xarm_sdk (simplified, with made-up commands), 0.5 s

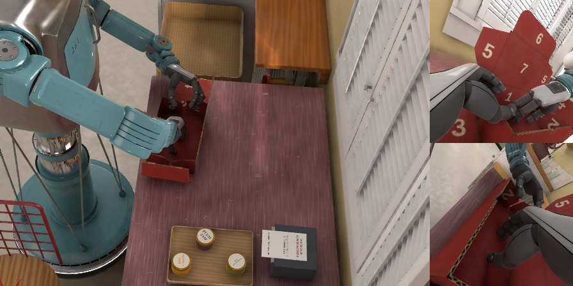R 379 -35 788, 17 0 -99, 13 99 2, 40, tips 15 20 124, 21 75 125, 4 74 125. L 378 74 841, 0 -97 -25, -98 4 -18, 37, tips 21 -27 123, 21 -77 125, 6 -82 125. Base. Camera 513 -1057 2224, -1 59 -81, 99 11 6
right.set_servo_cartesian([378.7, -34.9, 788.3, 178.9, 9.8, 172.5])
right.set_gripper_position(350)
right.move_thumb(15.0, 19.8, 124.2)
right.move_index(21.1, 74.6, 125.2)
right.move_middle(4.4, 74.1, 125.1)
left.set_servo_cartesian([377.8, 74.4, 841.1, -144.8, -72.0, -126.3])
left.set_gripper_position(331)
left.move_thumb(21.3, -27.1, 123.0)
left.move_index(20.7, -76.5, 125.0)
left.move_middle(5.9, -82.4, 124.6)
base.move(0.0, 0.0, 0.0)

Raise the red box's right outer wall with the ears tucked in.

right.set_servo_cartesian([379.2, -36.0, 781.5, 179.3, 9.8, 172.1])
right.set_gripper_position(402)
right.move_thumb(15.8, 16.7, 124.3)
right.move_index(21.8, 80.6, 125.6)
right.move_middle(4.4, 74.3, 125.2)
left.set_servo_cartesian([376.5, 63.5, 833.8, -145.7, -71.9, -125.5])
left.set_gripper_position(174)
left.move_thumb(16.5, -33.7, 121.8)
left.move_index(20.7, -65.6, 124.2)
left.move_middle(4.1, -70.1, 124.1)
